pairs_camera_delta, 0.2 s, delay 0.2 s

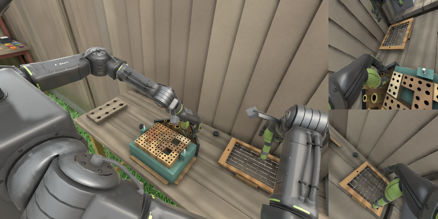R 348 124 559, -2 80 60, 46 -52 72, 96, tips 15 -12 123, 24 106 124, 6 106 125, -10 40 66, -22 39 59. L 114 107 694, 4 79 61, -99 12 -8, 7, tips 15 -34 124, 24 -54 125, 6 -59 125, -10 -43 56, -22 -41 51. Base. Camera 593, 1 -80 -60

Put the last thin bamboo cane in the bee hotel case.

R: thumb thumb_x=+0 thumb_y=-1 thumb_z=+0 index index_x=+0 index_y=+0 index_z=+0 middle middle_x=+0 middle_y=+0 middle_z=+0 ring ring_x=+0 ring_y=+0 ring_z=-1 little little_x=+1 little_y=+0 little_z=-1 | L: position x=+0 y=-25 z=-19 grip=+18 thumb thumb_x=+0 thumb_y=+7 thumb_z=+0 index index_x=+0 index_y=-13 index_z=+0 middle middle_x=+0 middle_y=-9 middle_z=+0 ring ring_x=+0 ring_y=+2 ring_z=+6 little little_x=+0 little_y=+2 little_z=+5 | base forward=+0 left=+0 turn_left=+0.0
